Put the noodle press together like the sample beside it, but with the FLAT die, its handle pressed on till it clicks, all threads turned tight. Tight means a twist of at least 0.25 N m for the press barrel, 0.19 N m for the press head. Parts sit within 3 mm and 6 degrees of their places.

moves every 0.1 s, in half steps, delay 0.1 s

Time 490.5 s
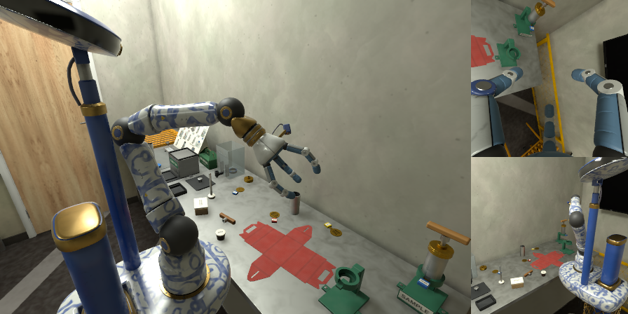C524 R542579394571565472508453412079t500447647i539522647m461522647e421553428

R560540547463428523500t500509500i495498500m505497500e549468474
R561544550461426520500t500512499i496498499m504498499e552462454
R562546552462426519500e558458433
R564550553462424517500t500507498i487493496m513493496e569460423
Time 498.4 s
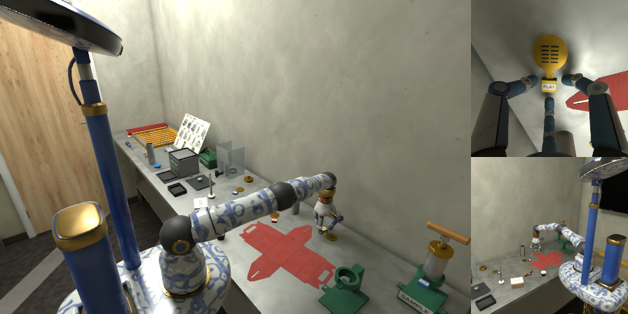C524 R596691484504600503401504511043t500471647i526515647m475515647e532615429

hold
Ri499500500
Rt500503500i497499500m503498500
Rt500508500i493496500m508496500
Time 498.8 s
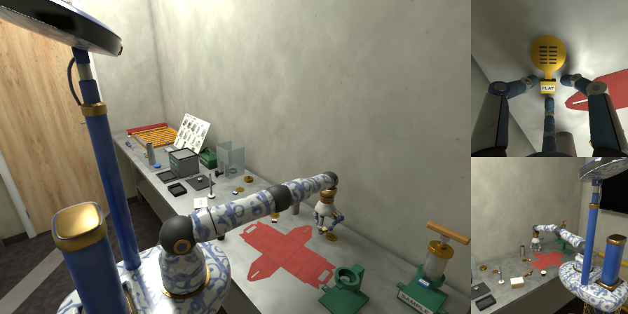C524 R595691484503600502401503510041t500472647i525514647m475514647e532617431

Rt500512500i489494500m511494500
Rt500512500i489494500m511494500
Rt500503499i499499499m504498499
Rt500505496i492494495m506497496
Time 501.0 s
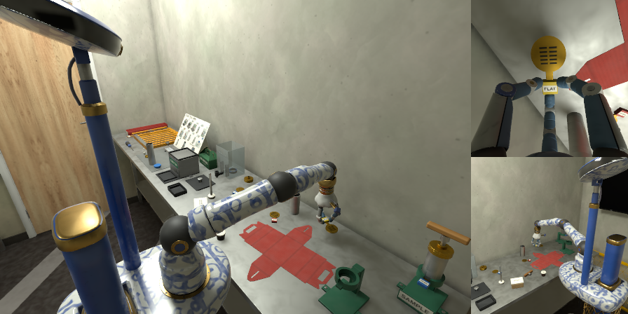C524 R595673481517598509411511544023t500479646i519510646m486509645e530590415

R486454461532572480500m512494494e458400443
R484460458534568480500
R484464454538568483500
R483466450539568486500
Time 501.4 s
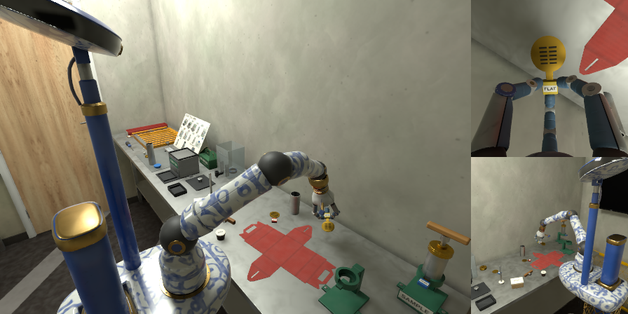C524 R593664472538591518446506584023t500480646i519510646m486509645e519570406

R481468447543568487500
R480472445544570489500
R481474441547572494500
R483474435549574501500
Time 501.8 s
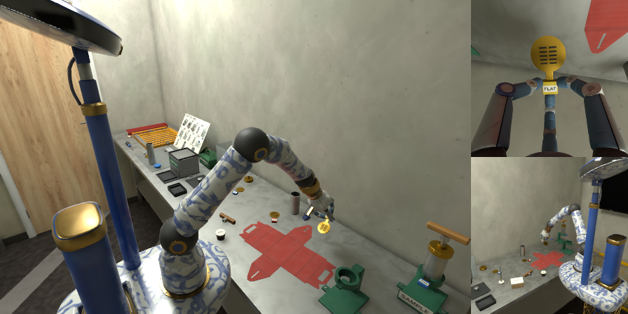C524 R590658462554581521486484598023t500480646i519510646m486509645e506558409

R482476431550576507500m511493495
R481480424551578512500
R483482425550578514500
R483484425549578518500
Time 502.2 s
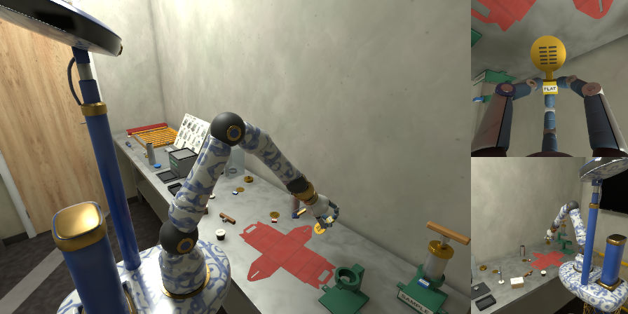C524 R586653447562576518543448574023t500479646i519510646m486509645e490549416

R481486424549576520500
R481488424546576521500
R484490429542574522500
R485492434538572527500
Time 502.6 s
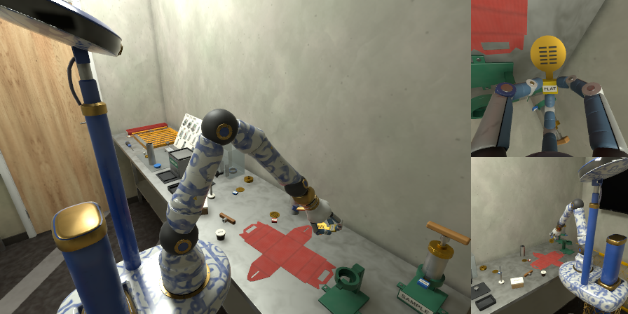C524 R583650433560579512575439526023t500479646i519510646m486509645e487546408

R485494434535570530500t501515493i482485489m510494495
R486492436532570534500
R487494441528570535500
R489496443523570535500
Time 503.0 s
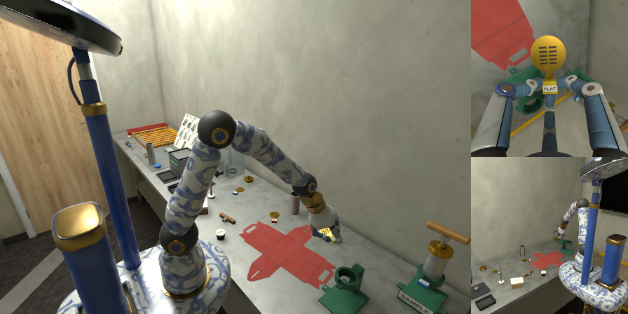C524 R579649419547588505585456470023t500479646i519510646m486509645e487545399

R489498441522570535500
R489500441518570534500
R489500441515570535500
R488502439511572534500
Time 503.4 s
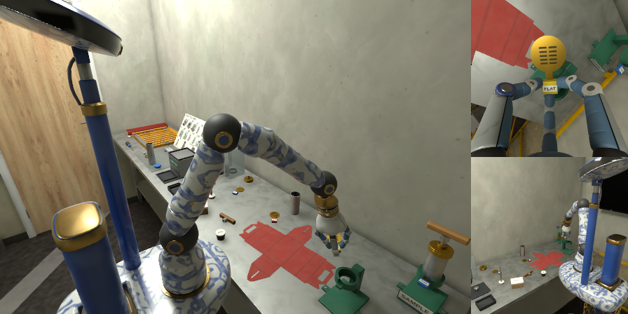C524 R576649407525597502565485425023t500479646i519510646m486509645e491547396

R487504434508572531500t501515492m509494495
R486510432503562526500e530518481
R485516434503548519500
R488526451501528511500
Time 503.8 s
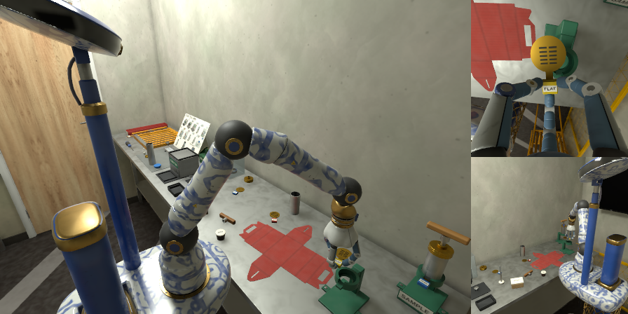C524 R572650392502600502518502402023t500479646i519510646m486508645e499552393

R493530473499512504500
R496522491t501516493m508495496
hold
hold
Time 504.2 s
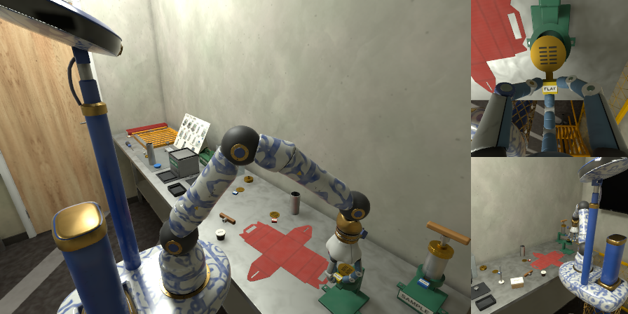C524 R571655386499600502509502400023t500480646i519510646m486508645e501553392

hold
R501508502501502498500
R503518503501504496500
R505522504501504496500
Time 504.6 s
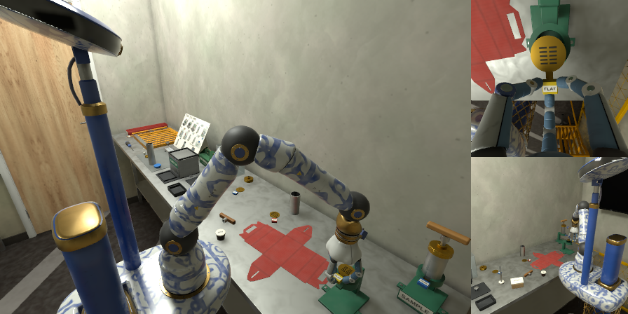C524 R571656386499600502508502400023t500480646i519510646m486509645e502553392

R505520504501504496500
hold
hold
Rt501516492i482485488m507495496
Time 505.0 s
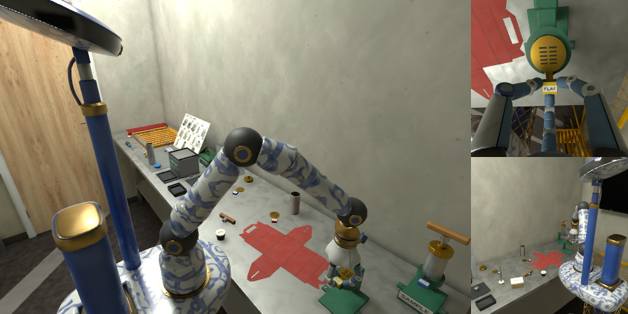C524 R572660387502600503506503400023t500480646i519510646m486509645e503554392

R500500500t501516493m507496497
Rt501516493
R500506500t501515493i483485489
R500514500502500499500
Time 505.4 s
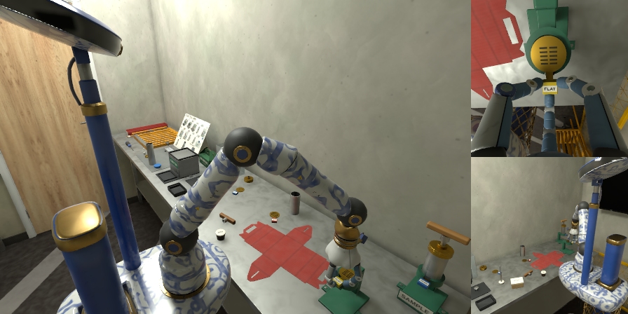C524 R572660387502600503506503400023t500480646i519510646m485509646e503554392

R500518500t501515492
R500516500t501516492i483484488
R499516502t501515493
R499516502
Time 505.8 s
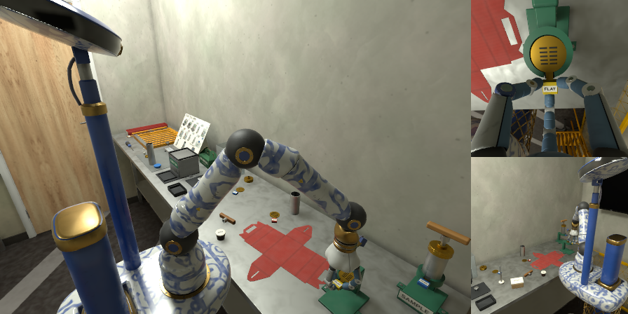C524 R572663387502600504506504400023t500480646i519511646m485509646e504555391

R500510500
hold
hold
R500502500t501508497i491492495m504498498
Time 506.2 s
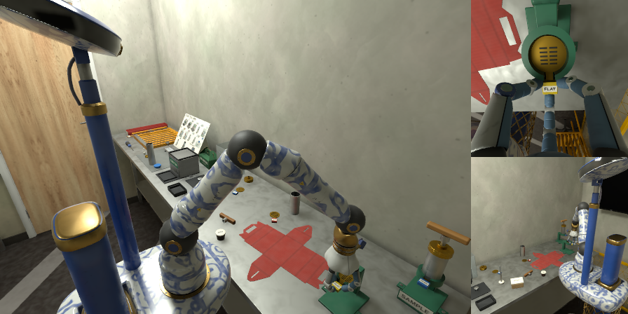C524 R572665387502600504506504400023t500480646i519510646m485509646e505556391

Rt500501500i499500500m501500500
Rt500499500i501500500m499500500
Rt500498500i501500500m498501500
Rt500498500i501500500m498501500
Rt500498500i502501500m497502500
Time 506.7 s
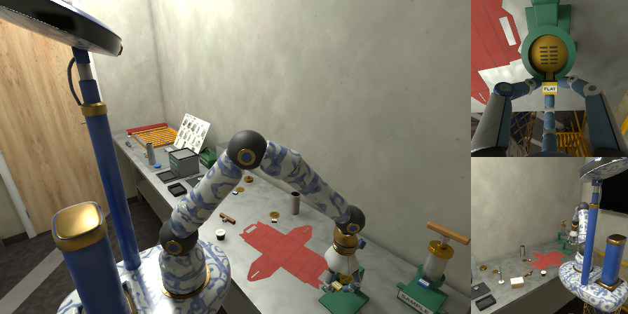C524 R572665387502600504506504400027t500477646i520512646m484510646e505556391

Rt500497499i503501499m497502500
hold
Rt500498500i501501500m496502500
Rt500499501m496502501
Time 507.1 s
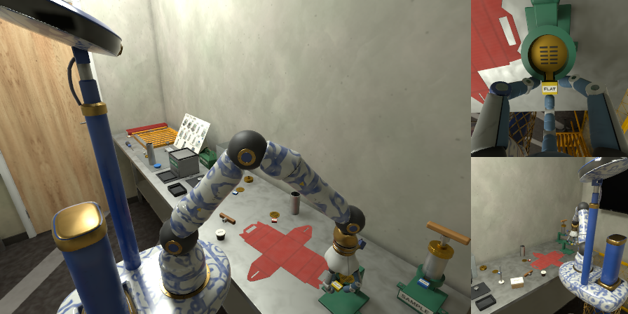C524 R572665387502600504506504400034t500474645i523513645m481511646e505556391

Rt500499501i500501501
hold
Rm499501500
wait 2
R500478500t500494500i505502500m495503500
R501456502t500489500i510505500m490505500
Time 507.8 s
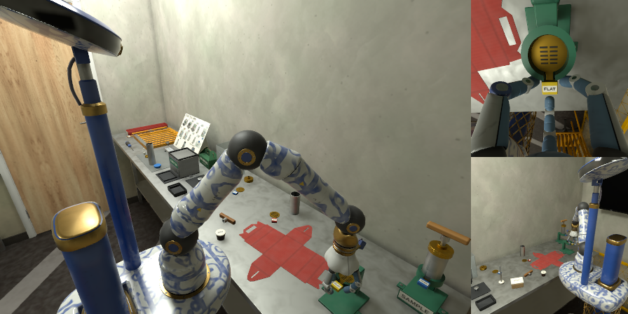C524 R572665387502600504506504400038t500473646i523514646m477514647e505556391

R505450514500496500500t500484500i514508500m486508500
R512456530499490498500t500488500i512507500m488506500
R520468557498474491500t500493500
R521478582496456484500
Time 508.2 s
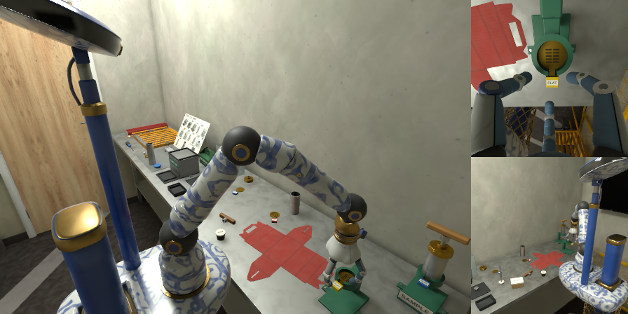C524 R574656391504600503511503401069t500457647i537521646m463521647e501553394

R520486595496440478500m499501500
R517488598493430473500
R515490597492428469500
R511492596492426469500
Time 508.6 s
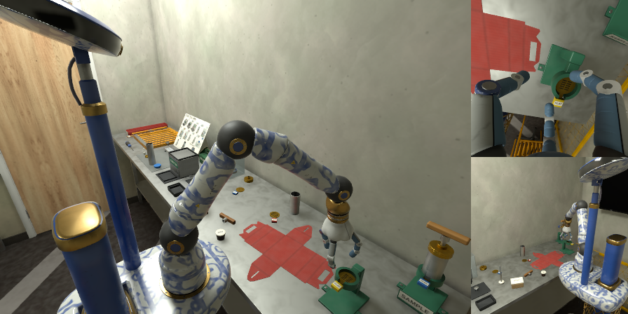C524 R578652411519598504553493415073t500456647i539523646m462522647e497550399

R508494600490426470500
R507494602487426472500
R506496607484424475500
R505496609481420478500e511508513
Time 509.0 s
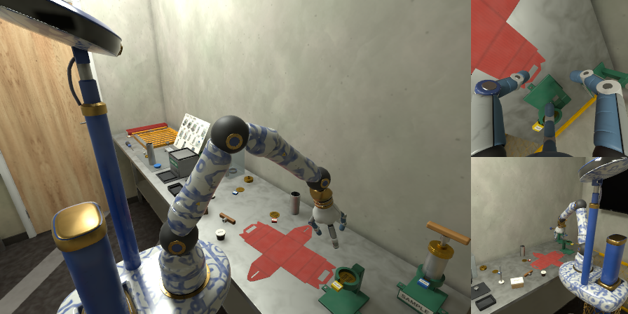C524 R580651429534594509582475449073t500455647i539523646m462522647e494549401

R503496611478418482500e519512514
R500496614478418483500
R497498615477418485500
R497500615477420487500
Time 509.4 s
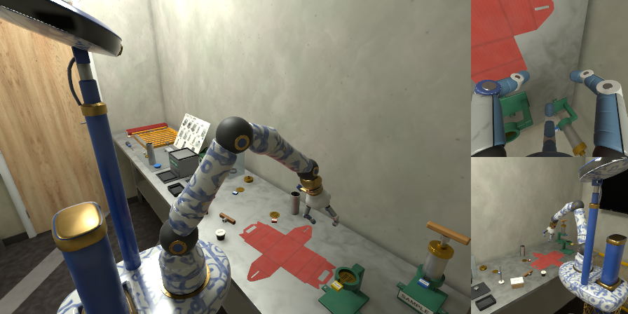C524 R581650456539590518590458515073t500455647i539523646m462522647e500553407

R494500612475420493500
R493500610472420496500
R491500608473422501500
R490502605472424505500
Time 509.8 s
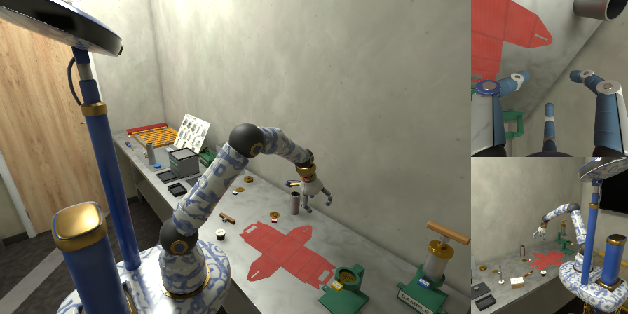C524 R580650477533592521567461563073t500455647i539523646m462522647e507559412

R487502602471424509500
R485504602473426509500
R482506603475428508500
R479510600479432507500
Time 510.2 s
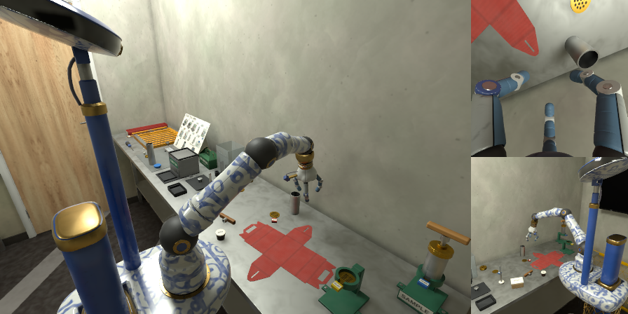C524 R576651499517597516524480595073t500455647i539523646m462522647e517574425

R476514589486450505500
R477520570491470502500
R482524545496486501500
R492530523498494499500
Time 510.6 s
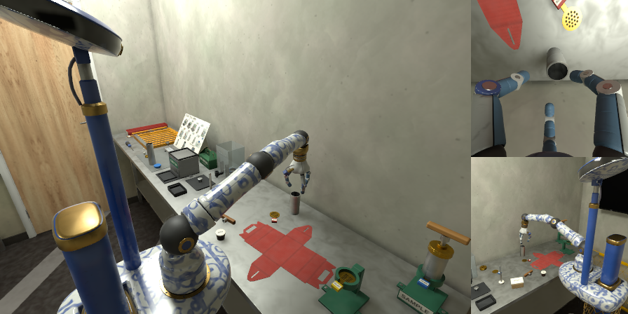C524 R570654518508599509486492599073t500455647i539523646m462522647e516597449

R498520506
hold
hold
hold
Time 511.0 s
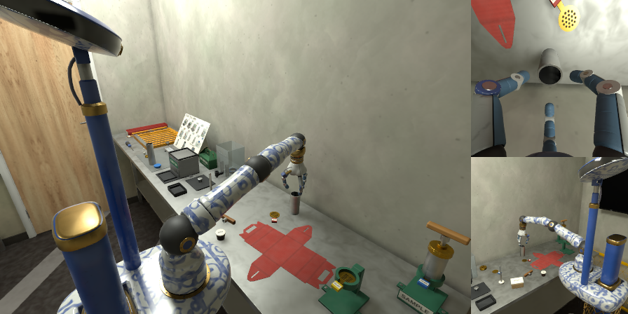C524 R570658519508599508484493599073t500455647i539523646m462522647e516598449

R497514497499500502500t500503500i498499500m502499500
R491530495497500503500t500505500i496498500m504498500
R493538496t500501500i499499500m501499500
R496538499t500504499i494496499m506496499
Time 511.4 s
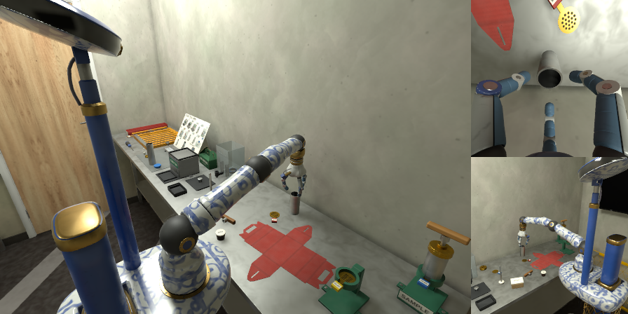C524 R569661519507599508485494599069t500458647i538522646m463522647e516598449

R499534498t500501500i498499500m502499500
R498530499t500504499i496498499m505497499
R500518500t500500501i500500501m499501500
hold
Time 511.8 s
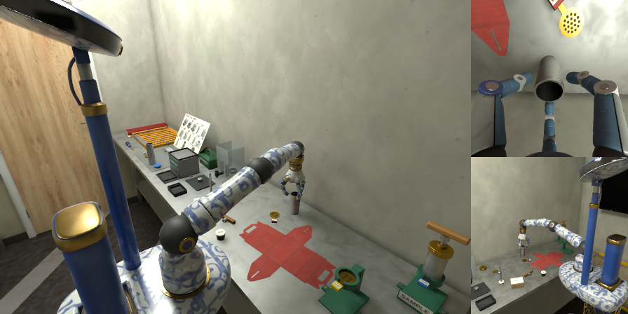C524 R568669519507600507485494599061t500461646i534519646m467519646e517600448

hold
Rt500503500i498499500m502499501
Rt500509500i493496500m507496501
Rt500512500i489494500m510494501
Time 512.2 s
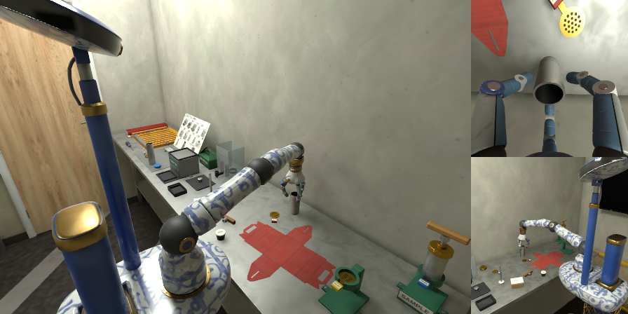C524 R568669519507600507485494599057t500464647i532519647m468519647e517600448

Rt500503499i497498499m503498499
Rt500506498i492496497m508495497
Rt500511496i488493495m514491494
Rt500513495i485491494m517490493
hold
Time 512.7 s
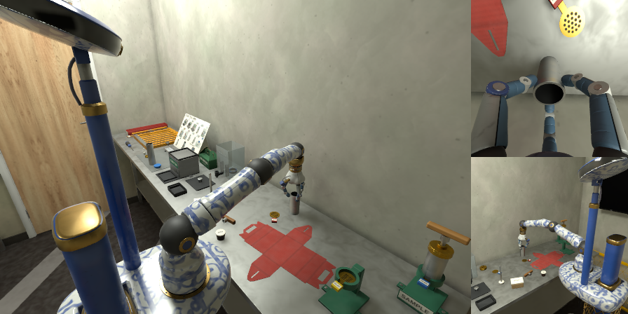C524 R568669519507600507485494599045t500470646i526515646m473516646e517600448

Rt500512496
Rm515490494
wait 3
R498498499
hold
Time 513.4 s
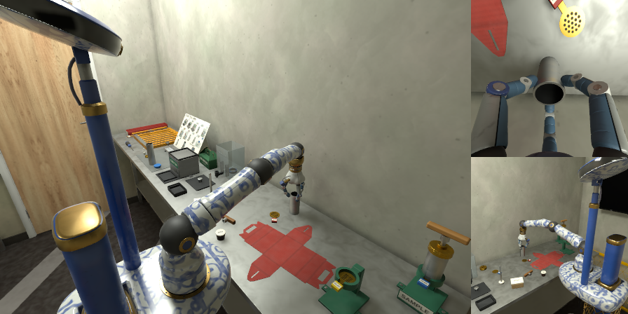C524 R568669519507600507485494599044t500470646i525514646m473516646e517600448

hold
hold
R501474498
R502450494500498500500
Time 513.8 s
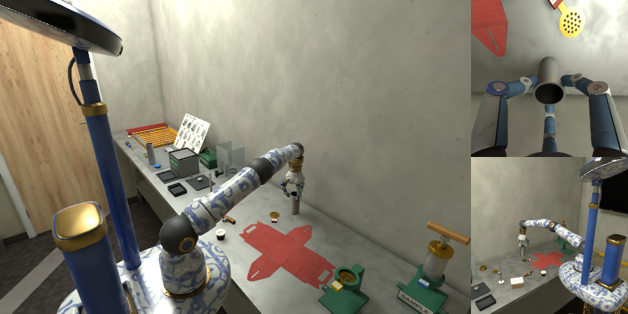C524 R568669519507600507485494599044t500470646i525514646m473516646e517600448

R512430480504492495500
R523424461507486489500e513430437
R536426435515476477500
R539438417520466466500
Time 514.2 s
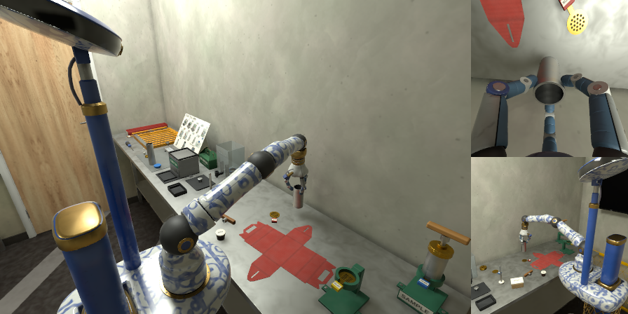C524 R573654512515598514474490596044t500470646i525514646m473516646e519585436

R535452404518462457500
R529460402513462452500
R526466397506464448500
R523468392498464448500
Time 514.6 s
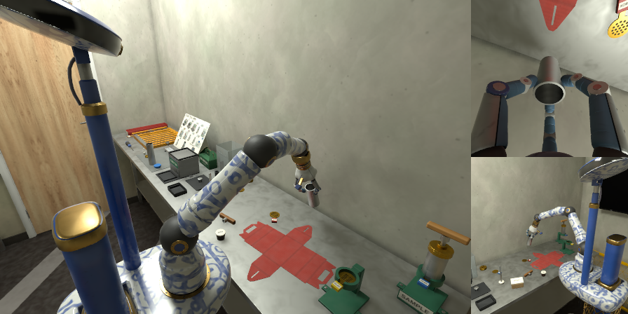C524 R581645492541586530447496584044t500470646i526514646m473516646e511562411

R521470387486466453500
R519472387478466461500
R519472385469468471500i486493495m514489494
R518474383462470479500
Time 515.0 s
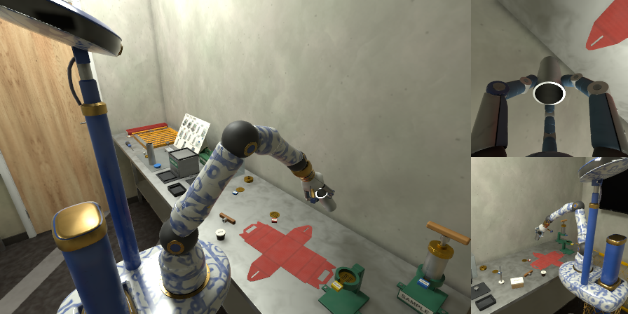C524 R585639471557576532432522570044t500470646i526514646m473516646e501553402

R516476382459470485500
R512476381458470488500
R510478380456468502500e494506424
R507480384454466516500e513522414
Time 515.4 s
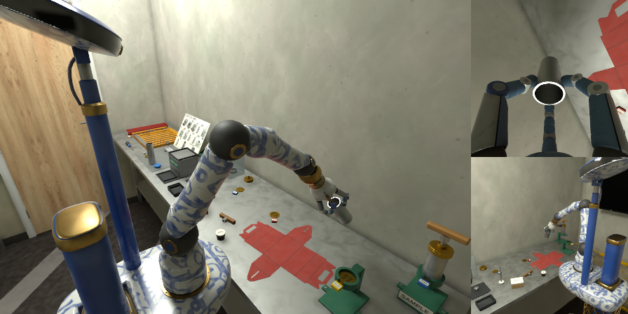C524 R589635446559578522422546543044t500470646i525515646m473516646e495549390

R507482390460466531500
R503484399467466539500
R499488406473464545500
R496492410479464546500
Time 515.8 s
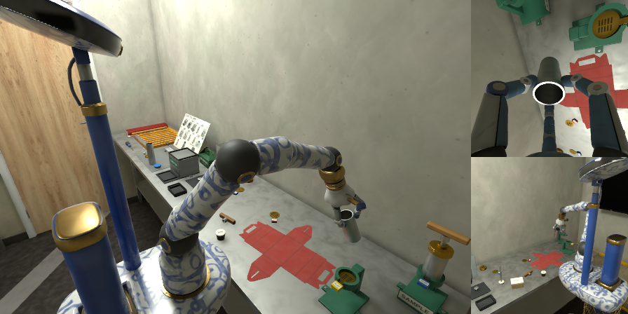C524 R589632423535593510407535510044t500470646i525515646m473515646e499555374

R494498409487464548500
R490500408492466545500
R483506412494474536500
R480512422498482524500
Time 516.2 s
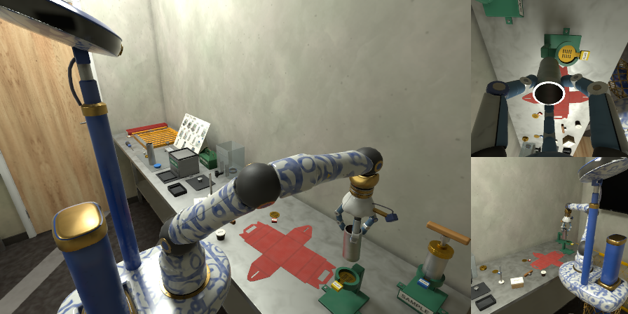C524 R586631404503600507402504483044t500470646i525515646m472515646e510566367

R481522447499490512500
R489528472
R494520492499498502500
hold
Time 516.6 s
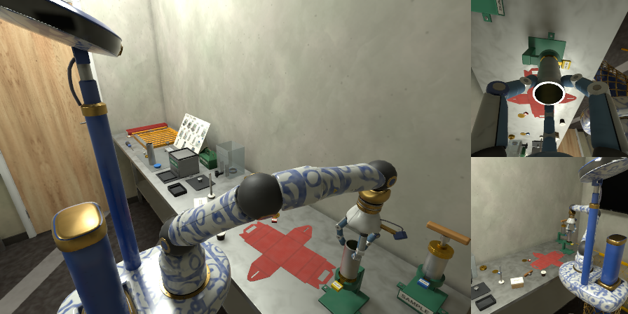C524 R583636394495600506403496477044t500470646i525515646m472515646e510570362

hold
R500498500i487491494m515491494
hold
hold
hold
